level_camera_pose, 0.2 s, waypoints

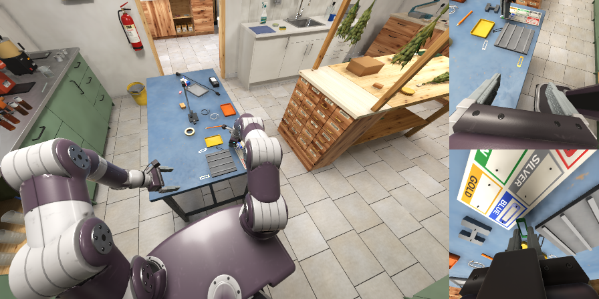R 47 802 644, -19 97 16, -30 10 -95, 16. L -247 663 317, 58 73 36, 45 8 -89, 94. Camera 845, 0 80 60, 100 0 0
R512701411481597516470510405016 L438666329558573536545508411094

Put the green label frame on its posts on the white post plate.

R519696409485596522452513413012 L438666329558573536545509411094
